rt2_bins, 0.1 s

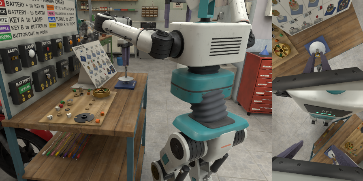R 305 -22 1222, 0 0 -100, 0 100 0, 128. L 532 197 972, 0 0 -100, 61 -79 0, 23. Base. Camera -633 664 1264, 85 -40 -36, -42 -91 1

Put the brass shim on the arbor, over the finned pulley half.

0 128 128 128 128 128 128 0 128 128 125 128 128 128 218 128 128 128
